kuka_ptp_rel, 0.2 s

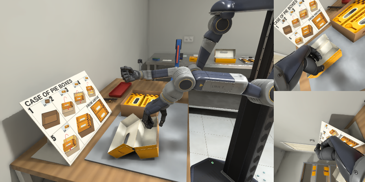R joints 35 24 3 56 112 -61 9, 608 -361 268, 49 72 49, 87 -44 -23, 0, tips 35 65 102, 20 42 64, 6 40 64, -10 37 59, -22 37 55. L joints -6 48 -23 52 32 -69 -21, 608 -14 121, -11 2 -99, -71 70 9, 22, tips 15 -28 124, 21 -65 125, 4 -65 125, -12 -66 121, -28 -68 109. Torso joints 726. Base. Camera 918 470 514, -39 -84 -39, -90 43 -2

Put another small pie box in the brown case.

L: PTP_REL {A1 -0.07, A2 -0.98, A3 0.00, A4 -0.77, A5 -0.06, A6 1.57, A7 -0.65}
L: GRIP(22.1)
